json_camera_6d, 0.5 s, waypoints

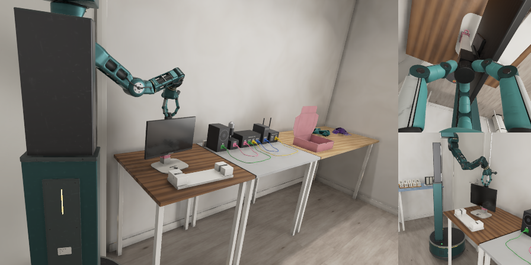R -181 -112 1451, -10 96 27, 54 28 -79, 29, tips 0 -23 152, 19 11 152, -20 11 152. Base. Camera 1408, 11 -96 -27
{"arm": {"position": [-0.181, -0.112, 1.451], "rotation": [0.834, -0.066, 0.548, 0.542, 0.282, -0.792], "gripper": 0.029, "thumb": [0.000, -0.023, 0.152], "index": [0.019, 0.011, 0.152], "middle": [-0.020, 0.011, 0.152]}, "base": [0.000, 0.000, 0.000]}

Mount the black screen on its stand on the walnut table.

{"arm": {"position": [-0.181, -0.113, 1.451], "rotation": [0.896, 0.207, -0.392, -0.431, 0.203, -0.879], "gripper": 0.028, "thumb": [0.000, -0.023, 0.152], "index": [0.020, 0.012, 0.152], "middle": [-0.020, 0.011, 0.152]}, "base": [0.000, 0.000, 0.000]}
